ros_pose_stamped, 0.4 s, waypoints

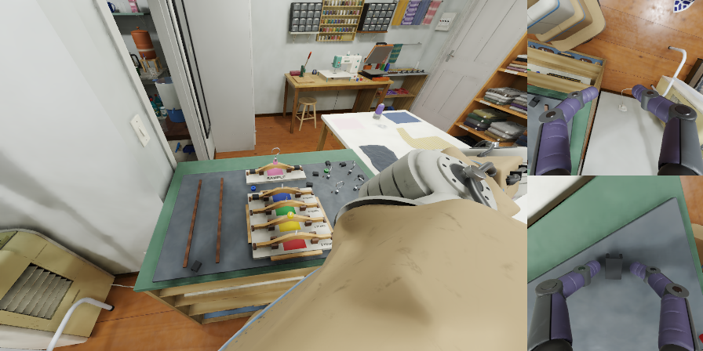R -80 -731 32, 0 0 -100, -29 96 0, 36, tips 0 -27 146, 0 26 146. L 374 248 228, -1 0 -100, 39 92 0, 41, tips 0 29 146, 0 -29 146. Base. Head -48 43. Camera 68 -65 652, 49 -55 -68, -75 -67 0
right_pose: {position: {x: -0.0803, y: -0.7305, z: 0.0316}, orientation: {x: 0.148, y: -0.989, z: -0.001, w: 0.002}}
right_gripper: {position: 0.0362}
right_thumb: {thumb_x: 0.0000, thumb_y: -0.0265, thumb_z: 0.1455}
right_index: {index_x: 0.0000, index_y: 0.0263, index_z: 0.1464}
left_pose: {position: {x: 0.3742, y: 0.2484, z: 0.2278}, orientation: {x: -0.202, y: -0.979, z: -0.001, w: 0.003}}
left_gripper: {position: 0.0413}
left_thumb: {thumb_x: 0.0000, thumb_y: 0.0290, thumb_z: 0.1458}
left_index: {index_x: 0.0000, index_y: -0.0288, index_z: 0.1463}
base: {forward: 0.0000, left: 0.0000, turn_left: 0.000}
head: {pan: -0.842, tilt: 0.749}

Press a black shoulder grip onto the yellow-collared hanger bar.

right_pose: {position: {x: -0.0803, y: -0.7310, z: 0.0299}, orientation: {x: 0.148, y: -0.989, z: -0.001, w: 0.002}}
right_gripper: {position: 0.0117}
right_thumb: {thumb_x: 0.0000, thumb_y: -0.0143, thumb_z: 0.1455}
right_index: {index_x: 0.0000, index_y: 0.0131, index_z: 0.1465}
left_pose: {position: {x: 0.3743, y: 0.2483, z: 0.2278}, orientation: {x: -0.202, y: -0.979, z: -0.001, w: 0.003}}
left_index: {index_x: 0.0000, index_y: -0.0294, index_z: 0.1462}
base: {forward: 0.0000, left: -0.0001, turn_left: 0.000}
